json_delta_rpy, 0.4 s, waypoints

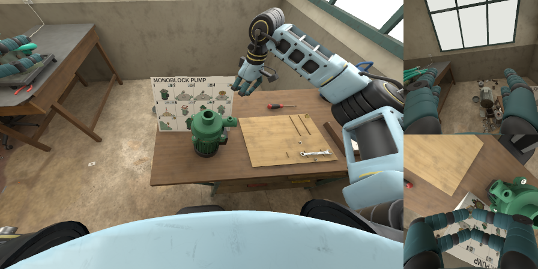R 536 -208 306, 1 -1 -100, -58 82 -1, 3, tips 19 -10 108, 19 10 108, -19 6 108, -19 -6 108. L 477 425 528, 100 4 -7, 3 -99 -14, 112, tips 19 66 131, 19 -66 131, -19 -66 131, -19 66 131. Base. Camera 122 -5 674, 53 -4 -84, -8 -100 0

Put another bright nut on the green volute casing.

{"right": {"position": {"x": -4.5, "y": 169.4, "z": 1.8}, "rotation": {"roll": 0.3, "pitch": 0.4, "yaw": 18.1}, "grip": 0.00, "thumb": {"thumb_x": 0.0, "thumb_y": 1.7, "thumb_z": -1.0}, "index": {"index_x": 0.0, "index_y": -2.9, "index_z": -1.8}, "middle": {"middle_x": 0.0, "middle_y": -2.1, "middle_z": -1.3}, "ring": {"ring_x": 0.0, "ring_y": 2.6, "ring_z": -1.8}}, "left": {"position": {"x": 0.3, "y": 0.6, "z": -0.1}, "rotation": {"roll": -0.1, "pitch": 0.1, "yaw": -0.1}, "index": {"index_x": 0.0, "index_y": -0.1, "index_z": 0.0}, "middle": {"middle_x": 0.0, "middle_y": -0.1, "middle_z": 0.0}}}
